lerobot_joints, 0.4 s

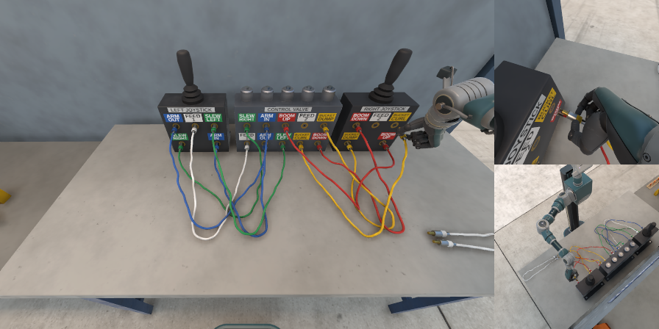R joints 111 67 -119 74 -100 63 -66, 629 -507 116, 47 34 -82, 1 -92 -38, 3, tips 18 34 106, 19 58 108, 7 46 61, -10 44 54, -22 43 50. Torso joints 660. Base. Head 0 47. Camera 133 -6 521, 68 0 -73, 0 -100 0
{"j1.pos": 111.2, "j2.pos": 67.0, "j3.pos": -119.1, "j4.pos": 73.7, "j5.pos": -100.2, "j6.pos": 62.8, "j7.pos": -66.1, "grip.pos": 3, "thumb_x.pos": 18.2, "thumb_y.pos": 33.8, "thumb_z.pos": 106.5, "index_x.pos": 18.5, "index_y.pos": 58.2, "index_z.pos": 108.4, "middle_x.pos": 6.6, "middle_y.pos": 45.7, "middle_z.pos": 60.7, "ring_x.pos": -10.3, "ring_y.pos": 43.5, "ring_z.pos": 54.3, "little_x.pos": -22.3, "little_y.pos": 42.6, "little_z.pos": 49.5, "t1.pos": 660.3, "forward.pos": 0.0, "left.pos": 0.0, "turn_left.pos": 0.0, "pan.pos": 0.0, "tilt.pos": 47.0}

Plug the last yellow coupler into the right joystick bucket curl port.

{"j1.pos": 110.8, "j2.pos": 65.9, "j3.pos": -119.1, "j4.pos": 72.1, "j5.pos": -99.1, "j6.pos": 63.5, "j7.pos": -67.1, "grip.pos": 0, "thumb_x.pos": 18.4, "thumb_y.pos": 47.0, "thumb_z.pos": 98.8, "index_x.pos": 21.5, "index_y.pos": 43.4, "index_z.pos": 98.4, "middle_x.pos": 6.6, "middle_y.pos": 45.7, "middle_z.pos": 61.1, "ring_x.pos": -10.3, "ring_y.pos": 43.5, "ring_z.pos": 55.5, "little_x.pos": -21.3, "little_y.pos": 41.7, "little_z.pos": 50.6, "t1.pos": 660.3, "forward.pos": 0.0, "left.pos": 0.0, "turn_left.pos": 0.0, "pan.pos": 0.0, "tilt.pos": 47.0}
